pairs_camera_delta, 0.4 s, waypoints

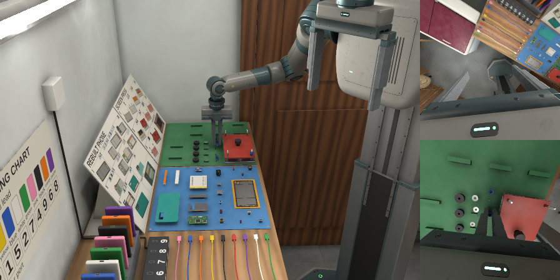R 30 9 1762, 1 89 46, 100 -2 1, 12. L 257 -92 781, 2 89 46, -62 -35 70, 128. Base. Camera 843, -2 -89 -46

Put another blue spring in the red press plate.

R: position x=+24 y=-72 z=-26 rotation rx=-0.4 ry=+0.3 rz=-0.6 grip=-12 | L: position x=+0 y=+0 z=+0 rotation rx=+0.0 ry=-0.1 rz=+0.1 | base forward=+0 left=+0 turn_left=+0.1
